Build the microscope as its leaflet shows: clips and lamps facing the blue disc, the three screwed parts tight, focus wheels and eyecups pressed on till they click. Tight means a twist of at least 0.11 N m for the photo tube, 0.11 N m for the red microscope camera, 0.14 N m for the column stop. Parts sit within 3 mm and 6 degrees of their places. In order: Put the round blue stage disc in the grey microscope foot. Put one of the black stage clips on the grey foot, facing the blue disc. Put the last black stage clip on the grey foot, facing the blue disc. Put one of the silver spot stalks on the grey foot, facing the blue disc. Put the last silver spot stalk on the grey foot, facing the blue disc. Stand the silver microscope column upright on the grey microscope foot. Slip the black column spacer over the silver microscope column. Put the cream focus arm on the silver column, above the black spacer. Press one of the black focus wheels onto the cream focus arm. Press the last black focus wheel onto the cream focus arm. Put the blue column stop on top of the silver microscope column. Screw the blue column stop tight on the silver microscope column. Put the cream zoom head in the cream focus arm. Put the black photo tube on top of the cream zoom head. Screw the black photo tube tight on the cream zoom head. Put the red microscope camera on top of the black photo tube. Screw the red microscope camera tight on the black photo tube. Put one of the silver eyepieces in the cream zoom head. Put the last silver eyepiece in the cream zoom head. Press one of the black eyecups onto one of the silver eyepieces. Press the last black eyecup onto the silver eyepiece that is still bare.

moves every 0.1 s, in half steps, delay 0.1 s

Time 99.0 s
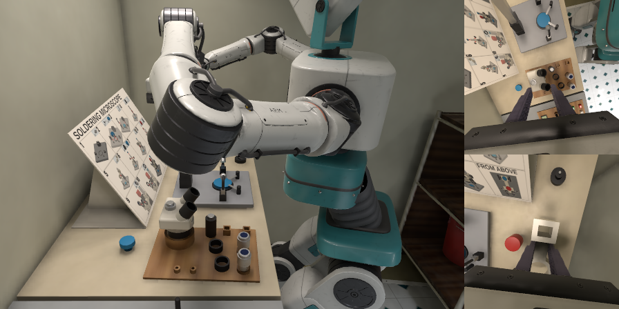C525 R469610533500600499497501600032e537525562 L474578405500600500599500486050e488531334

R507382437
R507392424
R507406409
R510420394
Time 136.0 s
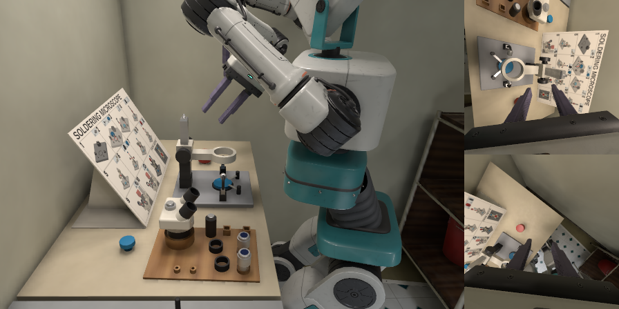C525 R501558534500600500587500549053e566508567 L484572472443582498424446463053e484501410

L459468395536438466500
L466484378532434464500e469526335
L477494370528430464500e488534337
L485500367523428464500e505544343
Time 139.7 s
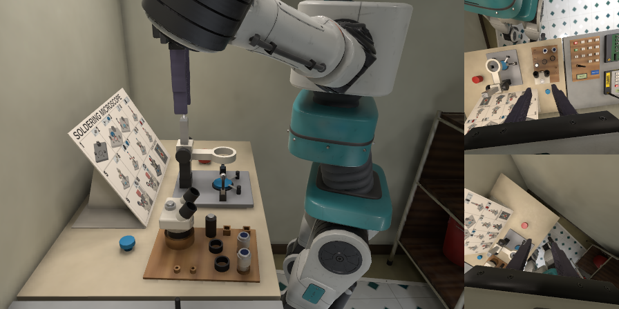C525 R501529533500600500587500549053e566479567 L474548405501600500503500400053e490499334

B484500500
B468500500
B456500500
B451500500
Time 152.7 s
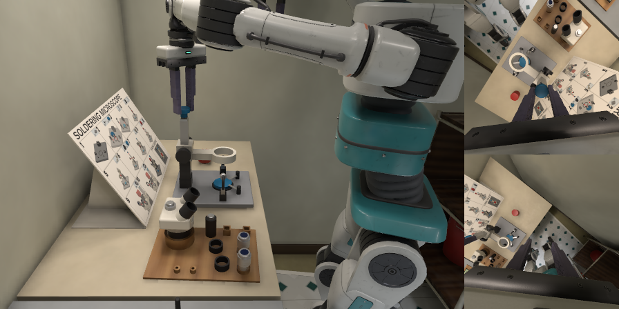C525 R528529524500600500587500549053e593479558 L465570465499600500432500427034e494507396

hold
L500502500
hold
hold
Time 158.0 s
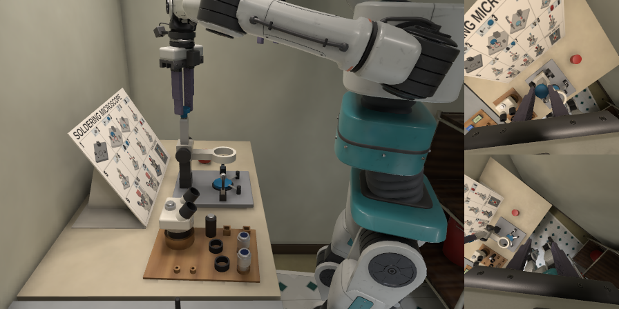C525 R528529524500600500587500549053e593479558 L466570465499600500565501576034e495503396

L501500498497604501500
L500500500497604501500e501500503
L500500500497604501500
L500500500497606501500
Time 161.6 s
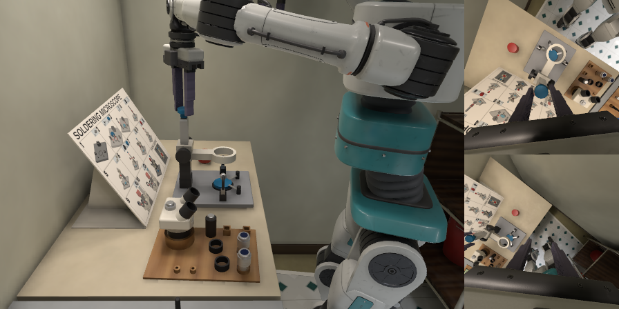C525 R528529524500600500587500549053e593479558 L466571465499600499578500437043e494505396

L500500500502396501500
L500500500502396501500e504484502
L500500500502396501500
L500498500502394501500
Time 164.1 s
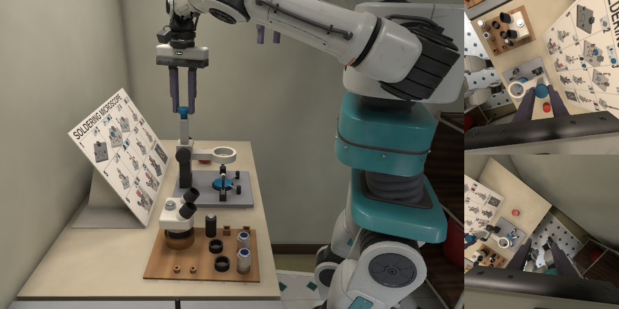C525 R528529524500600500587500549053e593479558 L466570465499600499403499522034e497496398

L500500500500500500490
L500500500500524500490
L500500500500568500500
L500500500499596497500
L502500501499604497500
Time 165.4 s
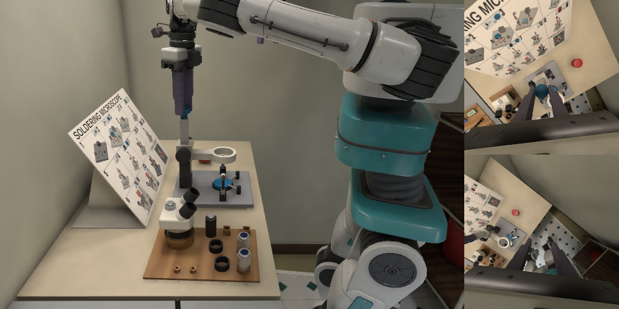C525 R528529524500600500587500549053e593479558 L465570465499600500557500582034e495502396

L500500500496604500500
L500500500497604501500
L500500500497604501500
L500500500497604501500
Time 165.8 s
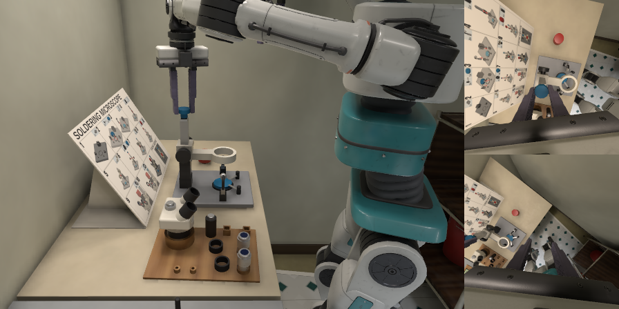C525 R528529524500600500587500549053e593479558 L466571465499600500599501516034e495504396

L500500500497604501500e501500498
L500500500498606499500
L500500500498606499500
L500500500498604499500
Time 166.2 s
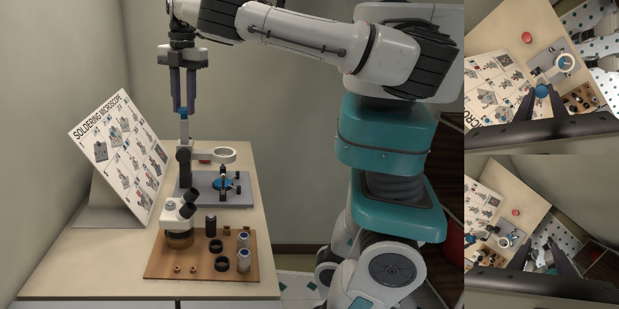C525 R528529524500600500587500549053e593479558 L465571465499600499580500440034e494505396

L500500500498604499500
L500500500498604499500
L501500498498604499500
L503500499498604499500
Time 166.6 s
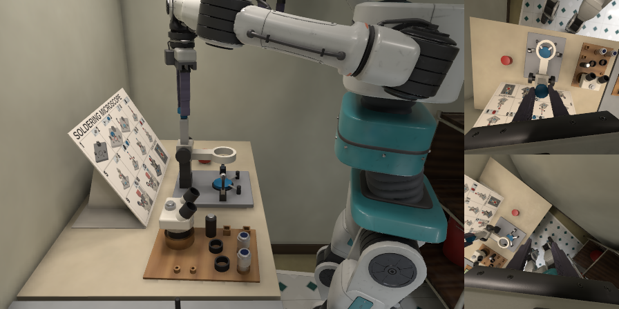C525 R528529524500600500587500549053e593479558 L465571465499600500512500401034e494507395

L502500501498604499500
L500500500496606498500
L500500500496582498500
L501500498498538499500
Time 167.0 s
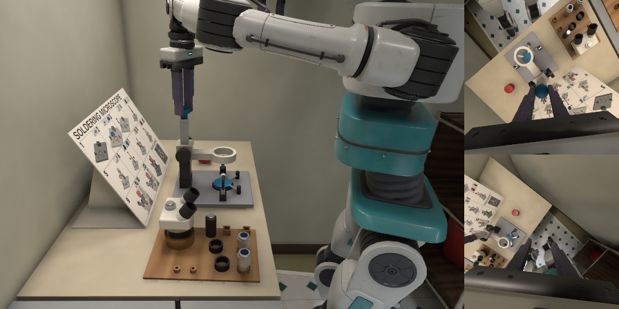C525 R528529524500600500587500549053e593479558 L465571465499600500439500421034e494508396

hold
hold
L500500500498500499515
L500500500497500501509
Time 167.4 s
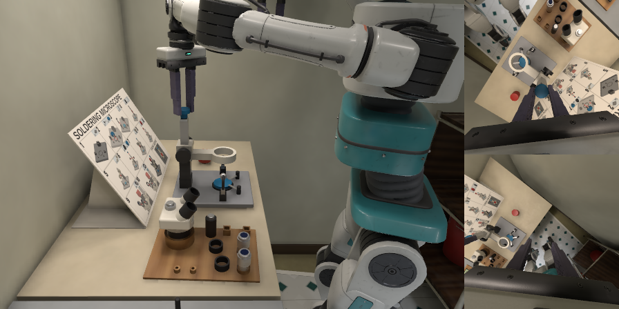C525 R528529524500600500587500549053e593479558 L465571465500600500432500427034e494508396

hold
hold
L500500500500492500500
L500500500502454501500
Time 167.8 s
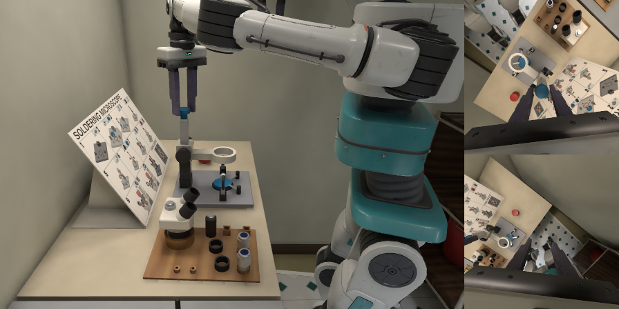C525 R528529524500600500587500549053e593479558 L466571465499600499432499427043e494508396

L500500500502416501500e501490498
L500500500502400501500
L500500500502396501500
L500500500502394501500
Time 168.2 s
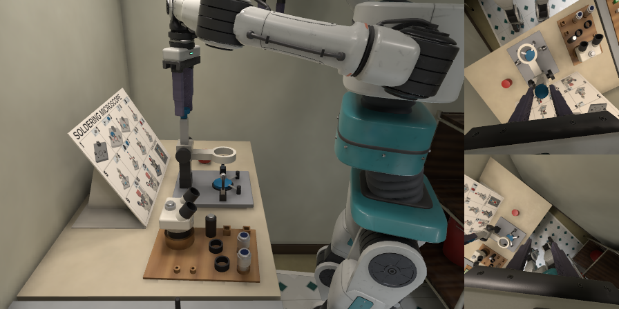C525 R528529524500600500587500549053e593479558 L466571465499600499488499401043e494507396

L500500500502396501500
L502500501502396501500
L500500500502396501500
L500500500502396501500
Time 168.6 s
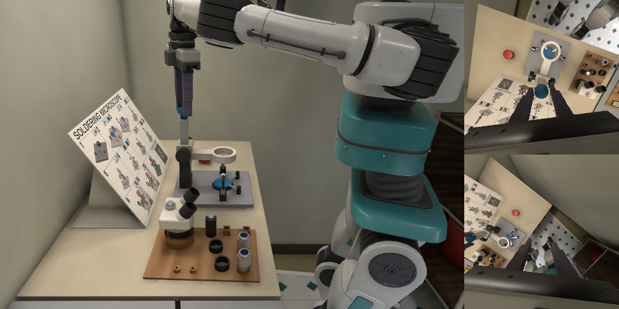C525 R528529524500600500587500549053e593479558 L466571465499600499564500423043e494506396

L500500500502396501500
L500500500502396501500e503486504
L500500500502396501500
L500498500502394501500
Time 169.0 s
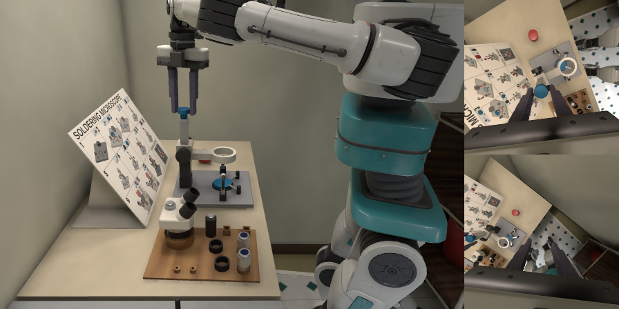C525 R528529524500600500587500549053e593479558 L466571465499600499600501493043e495503396

L500500500502394501500
L500500500502396501500
L500500500502396501500
L500500500500396500500
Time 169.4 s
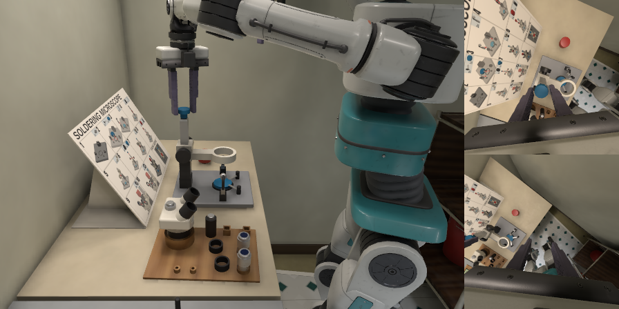C525 R528529524500600500587500549053e593479558 L466571465499600500574501567043e495502396

L500500500500396500500
L500500500501396503500
L498500499501396503500
L498500499502396501500
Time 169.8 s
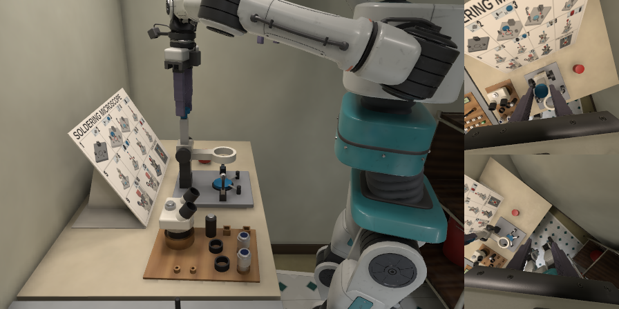C525 R528529524500600500587500549053e593479558 L466571465499600499503501600043e496500396

L500500500502396501500
L500500500502396501500
L500498500502396501500e506480507
L500500500500396500500
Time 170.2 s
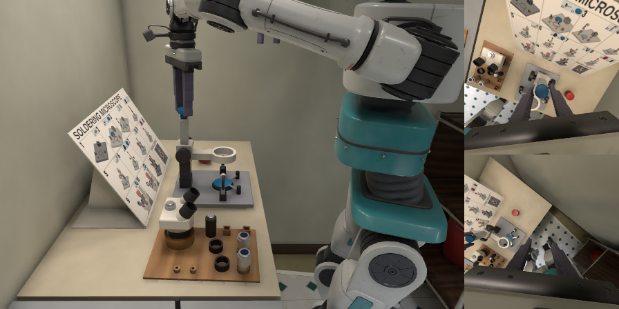C525 R528529524500600500587500549053e593479558 L466571465499600499430500572043e497498397

L500500500500402500500
L502500501500440500500
L500500500500480500500
hold
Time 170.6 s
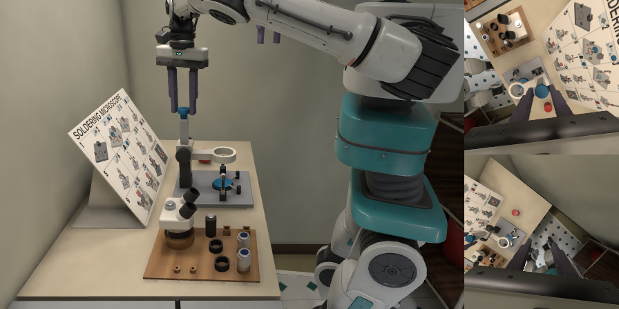C525 R528529524500600500587500549053e593479558 L466571465499600499403500523043e497496398

L500500500500500500460
L500500500500500500460
L500500500500502500460
L501500498500502500465
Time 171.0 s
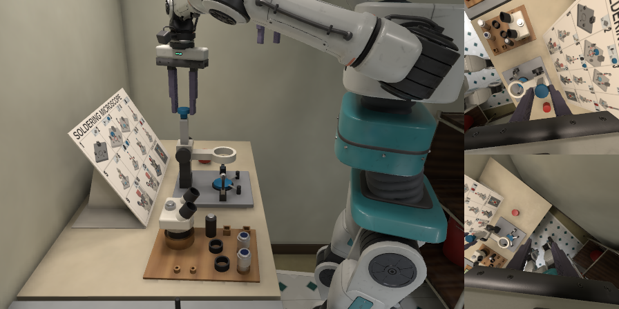C525 R528529524500600500587500549053e593479558 L466571465500600499402500522034e497496398

L501500498500508500500
L500500500500544500500
L500500500498584499500
L500500500498602499500
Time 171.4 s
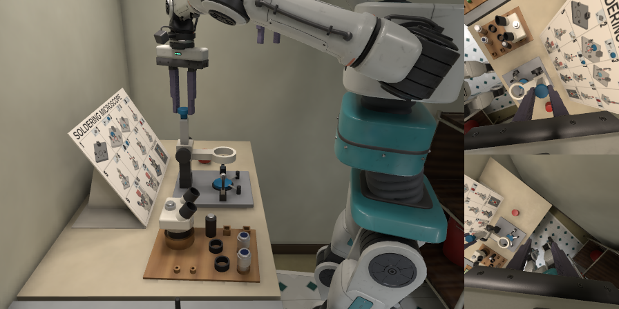C525 R528529524500600500587500549053e593479558 L466571465499600499411500545034e497497397

L500500500498604499500
L501500498498604499500
L501500498498604499500
L500500500498604499500
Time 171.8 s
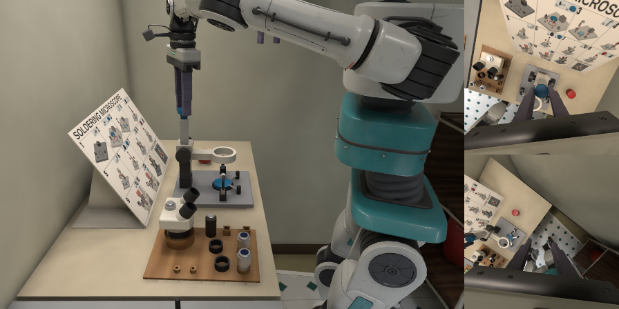C525 R528529524500600500587500549053e593479558 L465571465499600499470500595034e496500396

L500500500496604498500
L501500498496604498500
L501500498496604498500
L501500498496606498500
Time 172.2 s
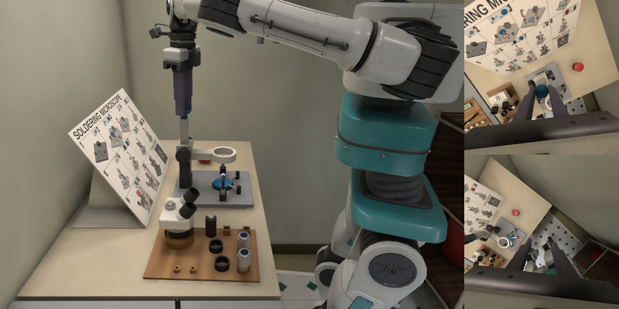C525 R528529524500600500587500549053e593479558 L465571465499600500548501588034e495502396

L501500498496606500500
L501500498497604501500
L500500500498604499500
L500500500497604501500
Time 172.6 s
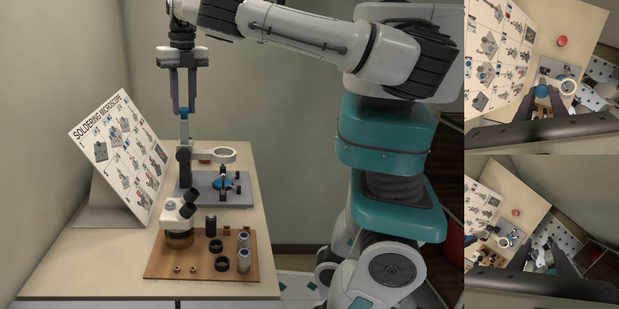C525 R528529524500600500587500549053e593479558 L466571465499600500597501526034e494504395

L500500500497604501500
L500500500498604499500
L500500500498606499500
L500500500498606499500
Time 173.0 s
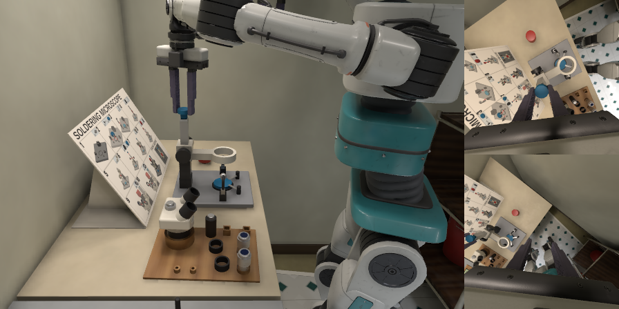C525 R528529524500600500587500549053e593479558 L465571465499600500586501448034e494506395

L500500500498604499500e501498503
L502500501498604499500
L502500501498604499500
L501500498498604499500
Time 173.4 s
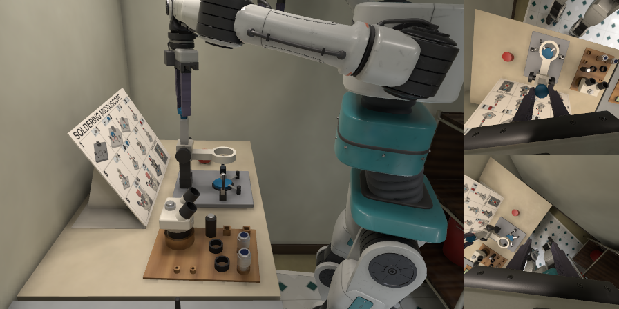C525 R528529524500600500587500549053e593479558 L465571465499600500522500402034e494506395

L501500498498604499500
L501500498498606499500
L502500501497598501500
L500500500497560501500
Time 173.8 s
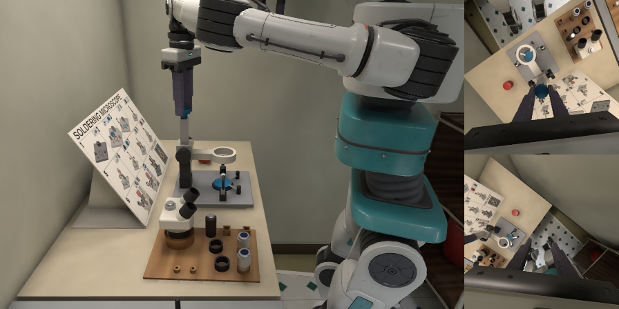C525 R528529524500600500587500549053e593479558 L465571465499600500445500416034e494508395

hold
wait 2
L501500498497500501515
L501500498497500501509
hold
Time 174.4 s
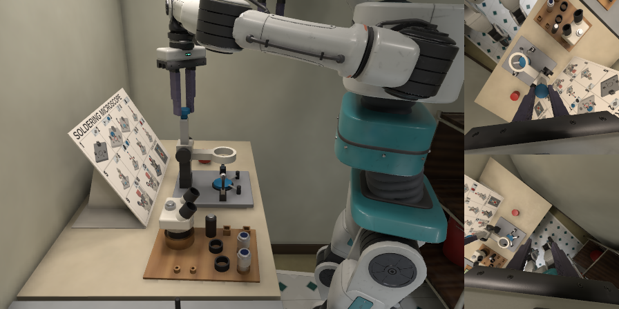C525 R528529524500600500587500549053e593479558 L466571465500600500432500427034e494508395

hold
hold
hold
L499500502500476500500
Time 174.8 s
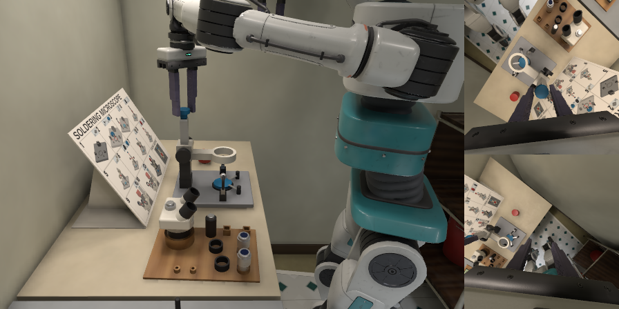C525 R528529524500600500587500549053e593479558 L466571465499600499432499427043e494508396

L499500502502434501500
L500500500502404501500
L500500500502396501500
L500500500502396501500
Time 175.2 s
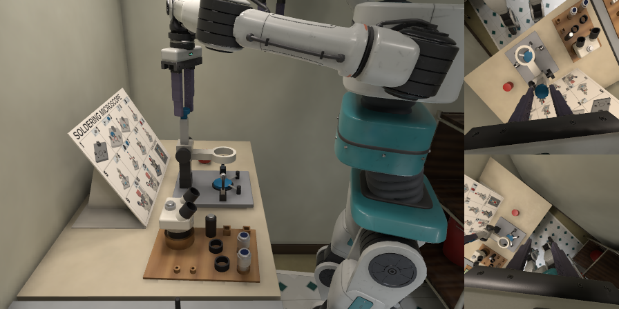C525 R528529524500600500587500549053e593479558 L466571465499600500479499402043e494507396

L500500500502396501500
L500500500502396501500e502488501
L500500500502396501500
L500498500502396501500
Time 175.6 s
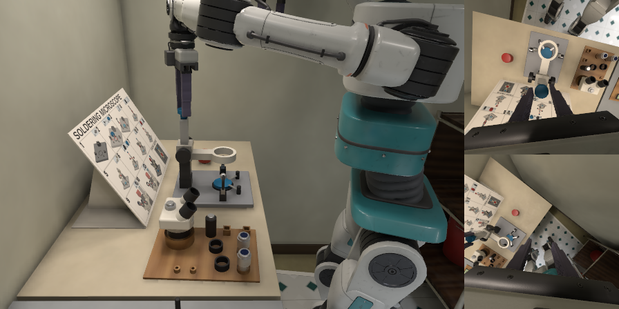C525 R528529524500600500587500549053e593479558 L466571465499600500556500417043e494505396

L500500500502396501500
L500500500502396501500
L500500500502396501500
L500500500502396501500
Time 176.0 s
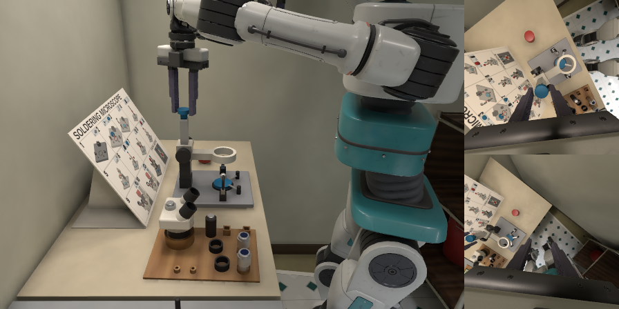C525 R528529524500600500587500549053e593479558 L466571465499600500598501483043e495504396

L500500500502394501500
L500500500502394501500
L500500500502396501500
L500500500500396500500e505486504
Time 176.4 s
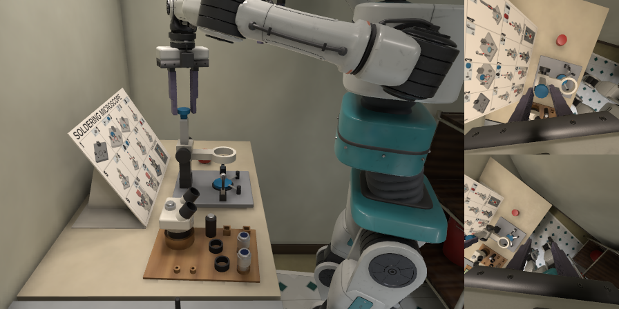C525 R528529524500600500587500549053e593479558 L466571465499600499580501559043e495503396

L500500500500396500500
L500500500501396503500
L500500500501396503500
L498500499502396501500
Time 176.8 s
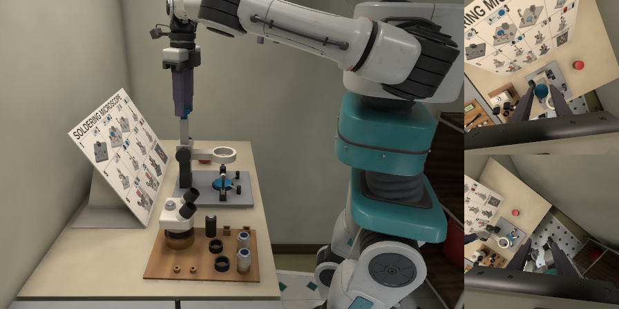C525 R528529524500600500587500549053e593479558 L466571465499600499513501599043e496501397

L500500500502396501500
L501500498502396501500
L500498500502396501500
L500498500502396501500
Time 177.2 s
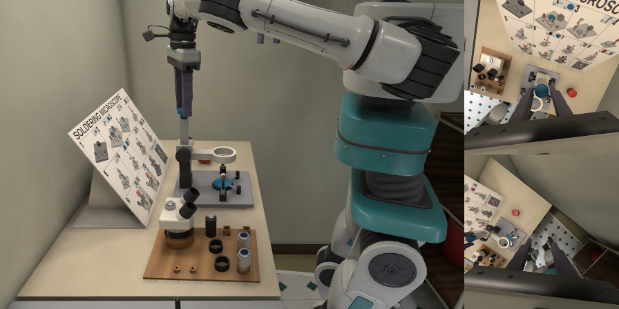C525 R528529524500600500587500549053e593479558 L466571465499600499438500578043e496499397

L500500500500396500500
L500502500500420500500
L500500500500462500500
hold
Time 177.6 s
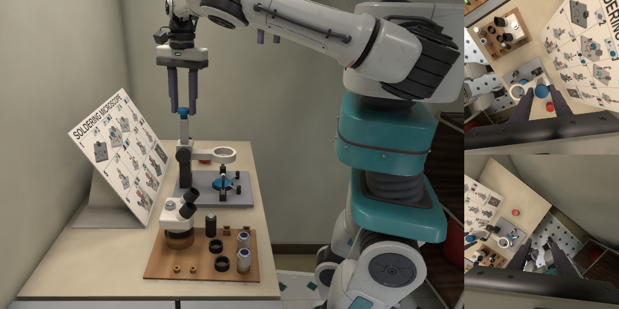C525 R528529524500600500587500549053e593479558 L466571465499600499403500524043e497498397

hold
L500500500500500500495
hold
hold
hold
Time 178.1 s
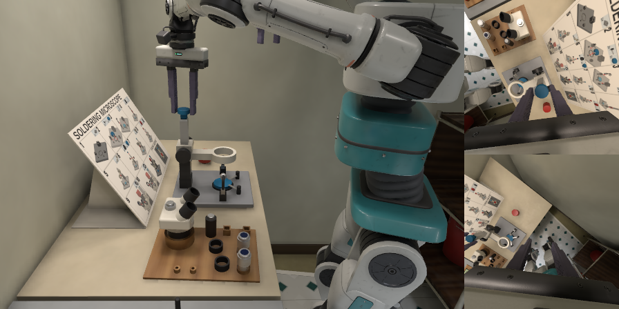C525 R528529524500600500587500549053e593479558 L466571465500600499403500522043e497497397

hold
L500500500500500500495
hold
L502500501500500500495
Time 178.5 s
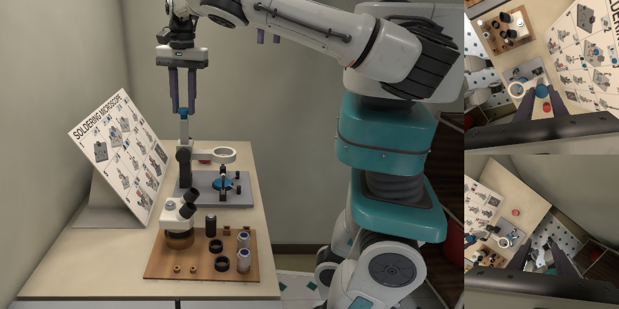C525 R528529524500600500587500549053e593479558 L466571465499600499403500522035e497498397

hold
L500500500500500500495
L500500500500524500500e502496501
L500500500500568500500
L502500501498596499500
L502500501498602499500
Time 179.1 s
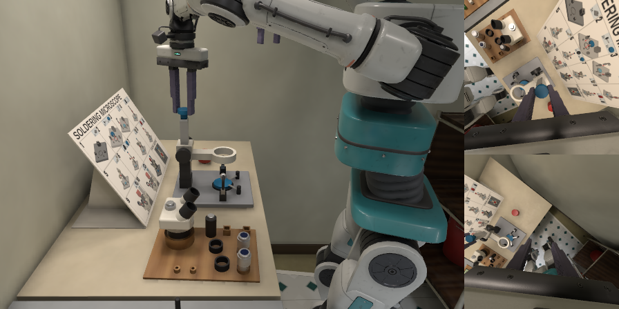C525 R528529524500600500587500549053e593479558 L465571465499600499416500554035e496498397

L502500501499604497500
L500500500499606497500
L503500499498604499500
L503500499498604499500
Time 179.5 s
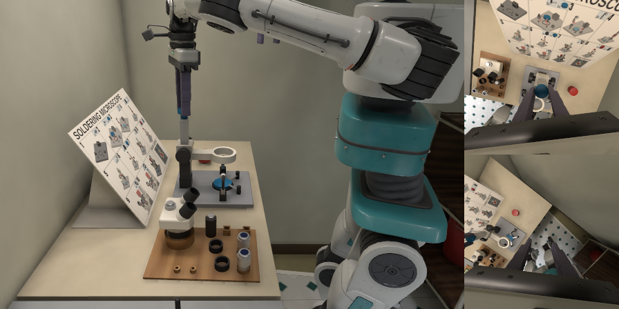C525 R528529524500600500587500549053e593479558 L465571465499600499480500598035e496500396

L501500498496604498500
L501500498496604498500
L501500498496604498500
L501500498498606499500
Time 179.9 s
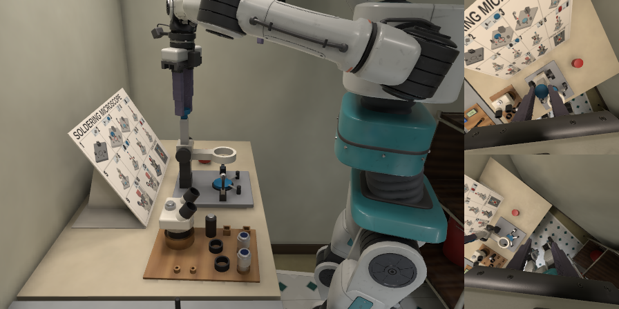C525 R528529524500600500587500549053e593479558 L465571465499600500557501582035e495503396

L501500498498606499500
L501500498498604499500
L500500500498604499500
L500500500498604499500e501498503
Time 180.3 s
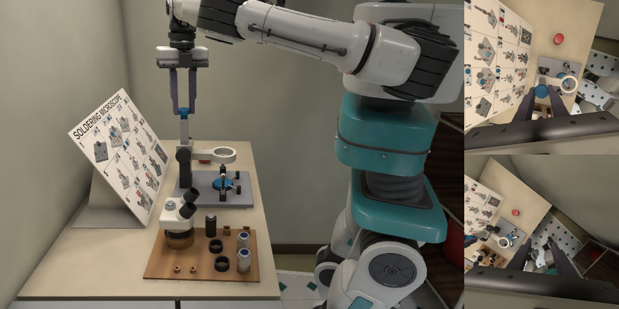C525 R528529524500600500587500549053e593479558 L465571465499600500599501516035e494505395

L500500500498604499500
L501500498498604499500
L500500500498604499500
L500500500498606499500
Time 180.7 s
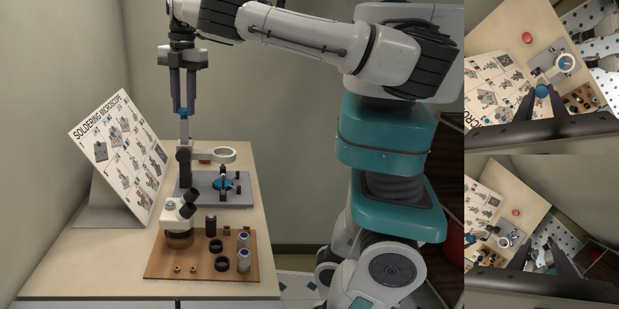C525 R528529524500600500587500549053e593479558 L465571465499600500580501440035e494505395

L502500501498606499500
L501500498498604499500
L501500498498604499500
L502500501496606498500
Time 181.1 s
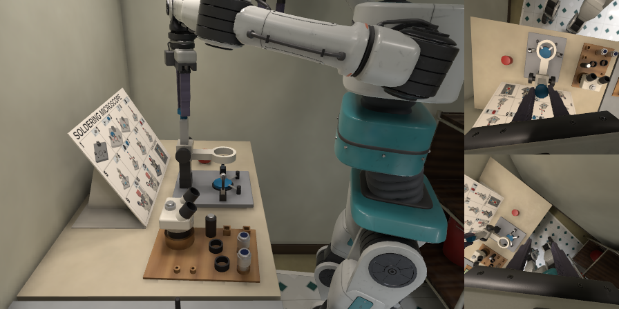C525 R528529524500600500587500549053e593479558 L465571465499600500513500401036e494507395

L502502501496608498500
L500502500498608499500
L499502502500584500500
L501500503500542500500
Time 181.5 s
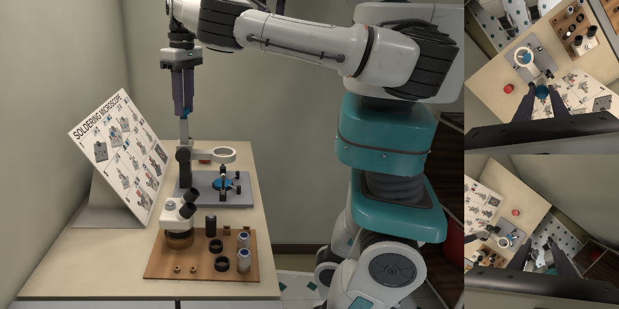C525 R528529524500600500587500549053e593479558 L466571465500600499440499420035e494508396

hold
hold
L501500503502502501515
L501500503502502501511
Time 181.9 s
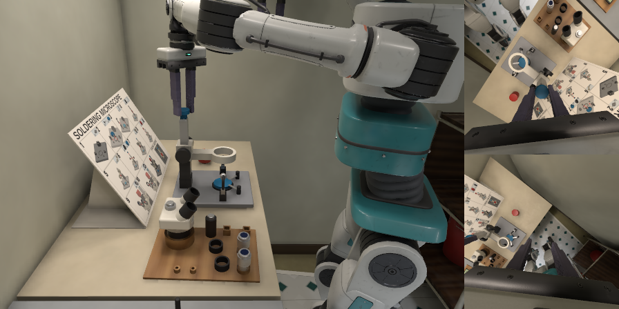C525 R528529524500600500587500549053e593479558 L466571465499600499432499426035e494508396

hold
L500500500
hold
hold
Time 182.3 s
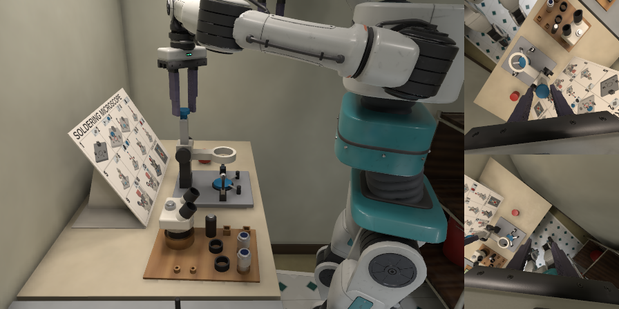C525 R528529524500600500587500549053e593479558 L466571465499600500432499427046e494508396

hold
hold
L500476500
L501454494
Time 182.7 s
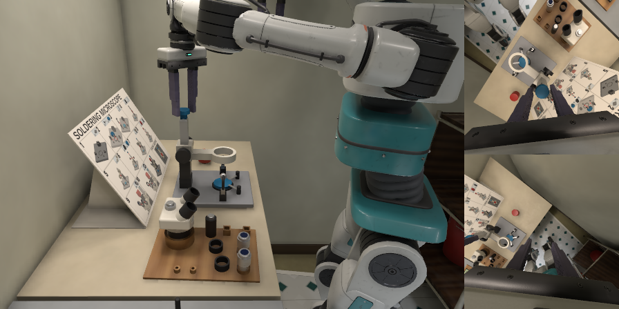C525 R528529524500600500587500549053e593479558 L466569465499600500432499427046e494507396

L504460464
L503482427498500499540
L504514398501498498540
L507540386501492498540e496512381
